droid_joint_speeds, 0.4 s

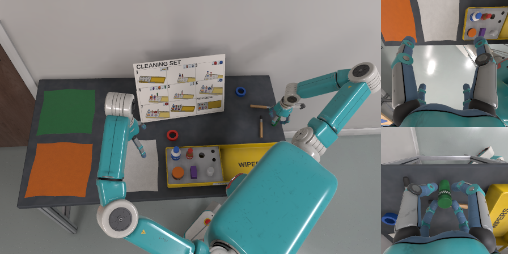R joints 36 119 -78 132 86 -43 -64, 211 -505 858, 0 1 -100, -1 100 1, 40, tips 0 -27 123, 26 0 123, 0 27 123, -27 0 123. L joints 111 48 -70 72 -69 110 -37, 491 174 1222, 0 0 -100, 0 -100 0, 126, tips 0 73 123, 73 0 123, 0 -73 123, -73 0 123. Torso joints 442. Base. Camera 87 436 2167, 27 -41 -87, -75 -66 8

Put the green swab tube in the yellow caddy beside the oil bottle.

[-0.01, -0.02, 0.00, -0.02, -0.02, 0.00, 0.01, 0.74, 0.000, 0.012, -0.001, -0.009, 0.000, 0.001, 0.000, -0.012, 0.000, 0.013, 0.000, 0.000, 0.00, 0.00, 0.00, 0.00, 0.00, 0.00, 0.00, 0.00, 0.000, 0.000, 0.000, 0.000, 0.000, 0.000, 0.000, 0.000, 0.000, 0.000, 0.000, 0.000, 0.000, 0.000, 0.000, 0.000]
